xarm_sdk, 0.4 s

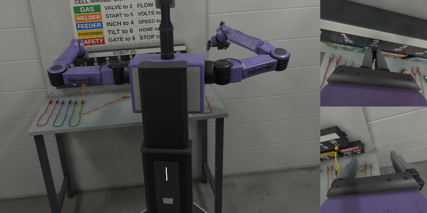R 554 -224 1109, 79 18 -59, 23 -97 0, 94. L 498 594 1031, 68 17 -72, 24 -97 0, 14. Base. Camera -1446 -210 1628, 90 16 -41, 15 -99 -6
right.set_servo_cartesian([554.4, -224.2, 1109.0, -179.7, -54.1, 12.8])
right.set_gripper_position(850)
left.set_servo_cartesian([498.5, 594.4, 1031.3, -179.9, -44.3, 14.1])
left.set_gripper_position(127)
base.move(0.0, 0.0, 0.0)

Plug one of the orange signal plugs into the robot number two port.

right.set_servo_cartesian([555.5, -224.0, 1108.5, -179.7, -54.0, 12.7])
left.set_servo_cartesian([511.7, 597.7, 1031.1, -179.7, -44.6, 14.3])
left.set_gripper_position(0)
base.move(-0.2, 0.0, 0.0)
